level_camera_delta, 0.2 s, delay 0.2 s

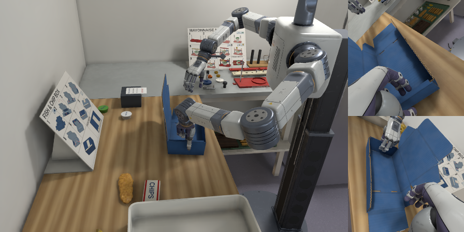R 119 652 1379, -5 100 -5, -63 -7 -77, 70, tips 15 4 125, 21 90 125, 5 89 125, -12 90 122, -27 89 109. L 71 745 1009, 0 99 -17, -4 -17 -98, 31, tips 15 -24 124, 23 -70 125, 6 -70 125, -10 -40 63, -22 -39 57. Base. Camera 797, 1 51 86, 100 -1 0

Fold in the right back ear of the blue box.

R511552564506485495499t501500500i500500500m500501500r500500500l499503499 L499506499520500500501t500500500i500500500m500501500r500501502l501500503 B500500500
